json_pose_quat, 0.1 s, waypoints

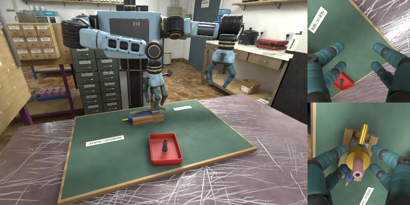R 373 128 108, -1 3 -100, 84 55 0, 39, tips 19 -27 131, 19 28 131, -19 28 131, -19 -27 131. L 370 395 197, 7 -5 -100, 50 87 0, 45, tips 19 30 131, 19 -31 131, -19 -30 131, -19 30 131. Base. Camera 1004 107 435, -88 2 -47, 2 100 1
{"right": {"position": [0.373, 0.128, 0.108], "rotation": [0.011, -0.475, -0.880, -0.009], "gripper": 0.039, "thumb": [0.019, -0.027, 0.131], "index": [0.019, 0.028, 0.131], "middle": [-0.019, 0.028, 0.131], "ring": [-0.019, -0.027, 0.131]}, "left": {"position": [0.370, 0.395, 0.197], "rotation": [0.042, 0.259, 0.965, -0.013], "gripper": 0.045, "thumb": [0.019, 0.030, 0.131], "index": [0.019, -0.031, 0.131], "middle": [-0.019, -0.030, 0.131], "ring": [-0.019, 0.030, 0.131]}, "base": [0.000, 0.000, 0.000]}

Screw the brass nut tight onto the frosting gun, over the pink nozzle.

{"right": {"rotation": [0.010, -0.475, -0.880, -0.009], "gripper": 0.036, "thumb": [0.019, -0.024, 0.131], "index": [0.019, 0.024, 0.131], "middle": [-0.019, 0.025, 0.131], "ring": [-0.019, -0.024, 0.131]}, "left": {"position": [0.371, 0.394, 0.197], "rotation": [0.037, 0.258, 0.965, -0.016]}}
